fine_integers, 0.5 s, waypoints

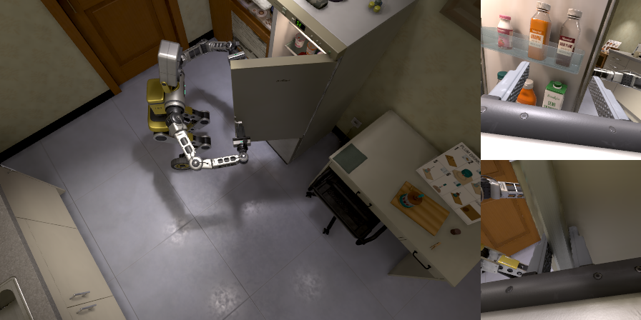R 450 -265 131, -1 100 -2, 100 1 0, 25. L 491 76 289, 25 -96 9, -97 -25 -2, 86. Base. Camera 406 -1063 1679, 2 35 -94, 100 -8 -1
45005,-26457,13082,-12153,-12291,-11916,2499,49100,7594,28857,13108,-10314,14555,8552,0,0,0

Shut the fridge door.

44609,-26280,13220,-11959,-12532,-11705,0,46417,19350,26333,13739,-8641,16473,8552,-6,-5,-3
